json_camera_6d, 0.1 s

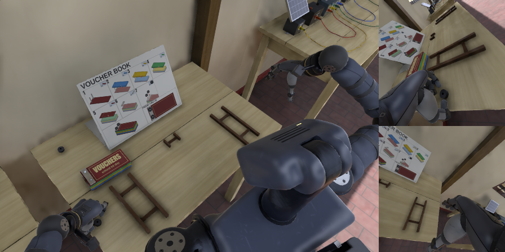R 315 -134 943, -10 63 77, -47 -71 52, 96, tips 15 -12 123, 21 106 124, 4 106 125, -13 107 122, -28 104 102. L -306 318 891, -10 62 77, -42 68 -60, 20, tips 17 -22 107, 17 -72 108, 6 -43 74, -10 -40 66, -21 -39 60. Base. Camera 928, 10 -63 -77
{"right": {"position": [0.315, -0.134, 0.943], "rotation": [-0.876, 0.316, -0.365, -0.473, -0.714, 0.517], "gripper": 0.096, "thumb": [0.015, -0.012, 0.123], "index": [0.021, 0.106, 0.124], "middle": [0.004, 0.106, 0.125], "ring": [-0.013, 0.107, 0.122], "little": [-0.028, 0.104, 0.102]}, "left": {"position": [-0.306, 0.318, 0.891], "rotation": [0.904, 0.382, -0.192, -0.416, 0.681, -0.602], "gripper": 0.020, "thumb": [0.017, -0.022, 0.107], "index": [0.017, -0.072, 0.108], "middle": [0.006, -0.043, 0.074], "ring": [-0.010, -0.040, 0.066], "little": [-0.021, -0.039, 0.060]}, "base": [0.000, 0.000, 0.000]}

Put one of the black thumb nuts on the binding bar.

{"right": {"position": [0.315, -0.134, 0.943], "rotation": [-0.876, 0.316, -0.365, -0.473, -0.714, 0.517], "gripper": 0.096, "thumb": [0.015, -0.012, 0.123], "index": [0.021, 0.106, 0.124], "middle": [0.004, 0.106, 0.125], "ring": [-0.013, 0.107, 0.122], "little": [-0.028, 0.104, 0.102]}, "left": {"position": [-0.307, 0.324, 0.899], "rotation": [0.904, 0.383, -0.192, -0.416, 0.681, -0.602], "gripper": 0.013, "thumb": [0.017, -0.027, 0.107], "index": [0.017, -0.067, 0.108], "middle": [0.006, -0.044, 0.074], "ring": [-0.010, -0.040, 0.066], "little": [-0.021, -0.039, 0.060]}, "base": [0.000, 0.000, 0.000]}
